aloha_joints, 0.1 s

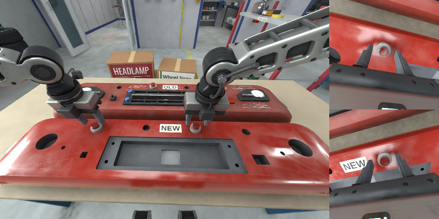R joints 125 31 -125 122 -78 62 -97, 371 -113 37, 12 -1 -99, -3 -100 1, 53. L joints 122 63 -122 125 95 -76 57, 373 251 38, 9 0 -100, -2 -100 0, 53. Torso joints 418. Base. Head 0 45. Camera 121 0 348, 71 0 -71, 0 -100 0
[2.125, 1.096, -2.137, 2.181, 1.660, -1.329, 0.991, 0.48, 2.185, 0.538, -2.176, 2.138, -1.364, 1.088, -1.692, 0.48, 0.418, 0.000, 0.000, 0.000, 0.001, 0.787]

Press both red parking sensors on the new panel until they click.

[2.133, 1.094, -2.127, 2.174, 1.676, -1.342, 0.985, 0.49, 2.193, 0.542, -2.166, 2.129, -1.346, 1.102, -1.708, 0.48, 0.418, 0.000, 0.000, 0.000, 0.001, 0.786]
